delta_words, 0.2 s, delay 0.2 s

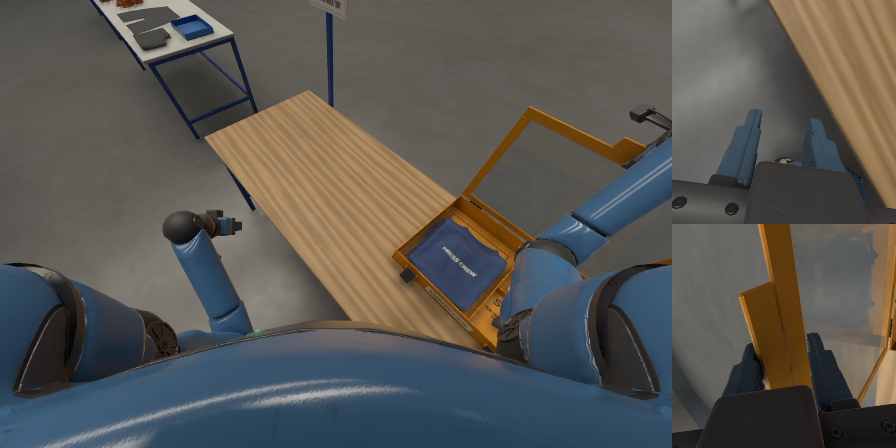R 735 386 405, 54 72 44, -55 69 -46, 41. L -337 627 353, 0 86 50, 100 0 1, 40. Base. Head 0 60. Camera 926, 0 87 50, 100 0 0

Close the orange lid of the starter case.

R left 5 near 3 tipaway 0 close 1 L right 0 B500500500 E500499
